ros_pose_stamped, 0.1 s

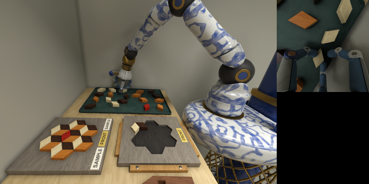R 537 -284 18, 23 -14 -96, -1 -99 15, 30, tips 0 -23 133, 19 11 133, -21 13 133. Base. Camera 462 467 338, -5 -91 -41, -100 3 5
pose: {position: {x: 0.5368, y: -0.2840, z: 0.0177}, orientation: {x: 0.990, y: 0.003, z: 0.118, w: 0.073}}
gripper: {position: 0.0303}
thumb: {thumb_x: 0.0000, thumb_y: -0.0232, thumb_z: 0.1335}
index: {index_x: 0.0190, index_y: 0.0108, index_z: 0.1330}
middle: {middle_x: -0.0208, middle_y: 0.0126, middle_z: 0.1331}
base: {forward: 0.0000, left: 0.0000, turn_left: 0.000}

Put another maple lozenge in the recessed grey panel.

pose: {position: {x: 0.5368, y: -0.2840, z: 0.0176}, orientation: {x: 0.990, y: 0.003, z: 0.118, w: 0.073}}
gripper: {position: 0.0141}
thumb: {thumb_x: 0.0000, thumb_y: -0.0222, thumb_z: 0.1305}
index: {index_x: 0.0159, index_y: 0.0088, index_z: 0.1300}
middle: {middle_x: -0.0169, middle_y: 0.0096, middle_z: 0.1301}
base: {forward: -0.0001, left: -0.0001, turn_left: 0.000}
